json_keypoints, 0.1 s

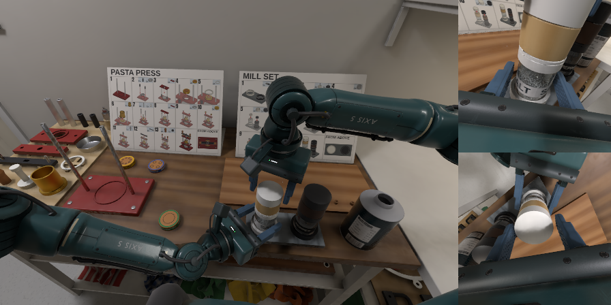R 364 -180 151, 0 0 -100, 68 73 0, 64. L 363 -182 55, 34 -92 -18, -94 -35 1, 64. Base. Camera 112 -22 498, 74 -20 -64, -26 -97 0
{"right": {"points": [364.1, -180.5, 271.5, 335.3, -211.2, 151.5, 392.6, -149.4, 151.5]}, "left": {"points": [321.6, -71.0, 75.9, 323.3, -196.4, 54.9, 402.2, -167.0, 54.3]}, "base": [0.0, 0.0, 0.000]}

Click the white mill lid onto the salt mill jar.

{"right": {"points": [364.2, -180.8, 271.1, 333.2, -213.6, 151.2, 394.2, -147.4, 151.1]}, "left": {"points": [321.8, -70.9, 76.7, 319.8, -197.6, 55.5, 406.0, -165.5, 54.9]}}
